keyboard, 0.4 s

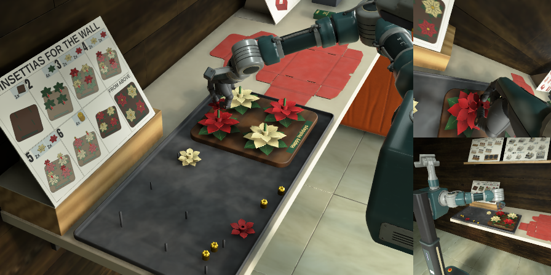R 32 854 1302, 1 100 0, -52 0 85, 5, tips 18 32 107, 18 59 108, 7 45 62, -10 42 56, -22 42 51. Base. Camera 955, 0 60 80, 100 1 0

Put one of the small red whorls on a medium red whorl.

> a1 f3 w2 x5
